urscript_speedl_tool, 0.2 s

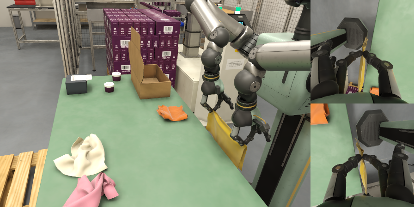R 271 482 854, 20 98 5, 95 -20 24, 0, tips 0 -10 145, 23 85 143, 0 7 146, -23 79 145. L 334 483 633, 20 98 5, -94 21 -26, 0, tips 0 10 145, 23 -78 145, 0 -6 146, -23 -77 145. Base. Camera 587, 2 48 88, 100 -4 0

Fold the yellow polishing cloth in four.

speedl(in_tool([0.001, -0.084, 0.007, 0.00, 0.00, 0.00]), a=5) # right
rq_move(255) # right
set_thumb([0.000, 0.000, 0.000]) # right
set_index([0.000, 0.000, 0.000]) # right
set_middle([0.000, 0.000, 0.000]) # right
set_ring([0.000, 0.000, 0.000]) # right
speedl(in_tool([-0.005, 0.082, 0.004, 0.00, 0.00, 0.00]), a=5) # left
rq_move(255) # left
set_thumb([0.000, 0.000, 0.000]) # left
set_index([0.000, 0.000, 0.000]) # left
set_middle([0.000, 0.000, 0.000]) # left
set_ring([0.000, 0.000, 0.000]) # left
set_base([0.000, 0.000, 0.00])
